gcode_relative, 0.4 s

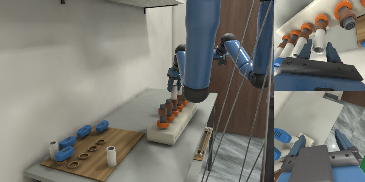R 489 -398 314, 65 -29 -71, -40 -91 0, 94. L 463 -31 227, 37 -8 -93, 20 98 0, 46. Base. Camera -384 793 542, 80 -54 -27, -57 -82 -5

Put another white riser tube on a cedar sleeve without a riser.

T2 G91 G1 X-0.4 Y0.2 Z9.3
